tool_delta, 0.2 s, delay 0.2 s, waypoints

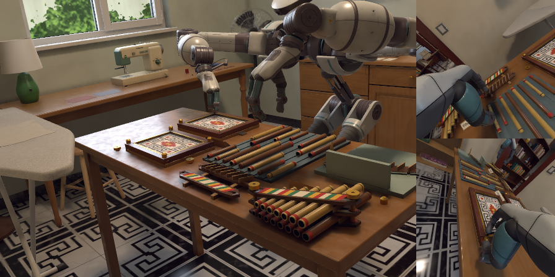R -17 429 1690, -1 100 0, 7 0 -100, 10, tips 24 36 133, 27 80 135, 9 54 90. L 139 288 1094, 0 100 0, 83 0 56, 58, tips 22 -19 153, 30 -97 155, 6 -97 155. Base. Camera 1265, -3 31 95, 99 10 0

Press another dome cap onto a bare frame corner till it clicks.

R499500501500500502499t500500500i499500500m500500503 L500500500500500500520t500530499i492471499m502543445 B500500500
